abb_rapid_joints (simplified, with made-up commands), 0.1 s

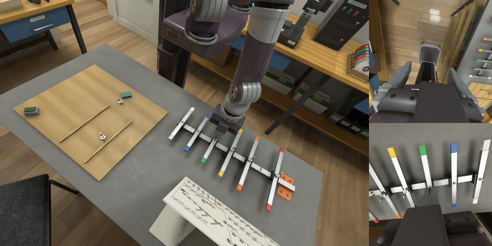R joints 42 24 40 98 0 18 43, 315 -418 76, 0 0 -100, -100 -8 0, 2. L joints -29 10 -1 115 0 56 30, 350 25 321, 0 0 -100, 0 -100 0, 94. Torso joints 799. Base. Camera 323 -799 593, -20 54 -81, 82 55 16
T_ROB_R: MoveAbsJ [42.0,23.7,40.1,97.7,0.3,18.2,43.3], v10, fine, tool0;
T_ROB_R: g_MoveTo 2.4;
T_ROB_L: MoveAbsJ [-29.4,10.1,-0.7,114.9,-0.1,55.6,29.5], v10, fine, tool0;
T_ROB_L: g_MoveTo 94.0;
Set_torso [798.6];
Set_base [0.0,0.0,0.0];

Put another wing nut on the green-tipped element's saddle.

T_ROB_R: MoveAbsJ [41.9,23.6,41.4,96.7,0.8,17.8,42.7], v60, fine, tool0;
T_ROB_R: g_MoveTo 0.0;
T_ROB_L: MoveAbsJ [-29.4,10.3,-0.8,115.1,-0.1,55.4,29.5], v10, fine, tool0;
Set_torso [799.7];
Set_base [0.1,0.0,0.0];
